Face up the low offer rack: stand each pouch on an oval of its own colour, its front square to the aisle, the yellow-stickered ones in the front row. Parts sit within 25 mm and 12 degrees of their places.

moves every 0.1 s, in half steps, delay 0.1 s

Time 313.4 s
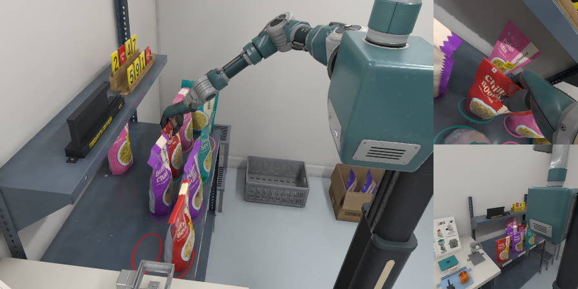C534 R469670519495600501401495515007t518547621i522570628m503566628r488567621l472583610e562572524

Ri499486497
Ri499487497
hold
hold
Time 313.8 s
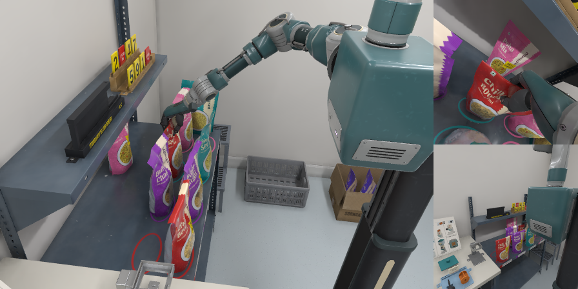C534 R469670519495600501401495515004t517546622i522564628m504565627r488566622l472583610e562572524

hold
hold
R502484497
R502470497e502480504
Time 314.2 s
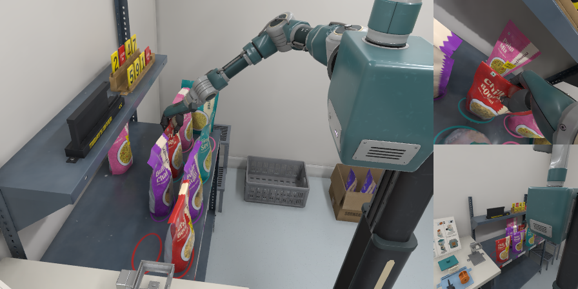C534 R469670519495600501401495515004t517546622i522563628m504565627r488566622l472583610e562572524

R502448497e510468506
R505430496
R510406495
R519392493
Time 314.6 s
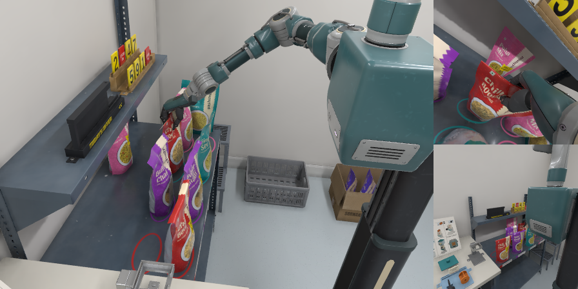C534 R469661519495600501401494515003t518546622i522563628m504564627r488566622l472583610e565567525

R526372492498498499500
R533362492498496499500
R536354491
R537352490500496500500
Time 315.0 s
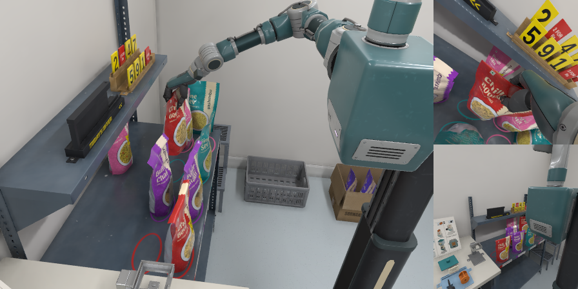C534 R474638518495600501401495514003t518546622i522563628m504564627r488566622l472583610e579561527

R539356486500496500500
R542364477498496499500
R550386453498496499500
R556410429498496499500e538514495
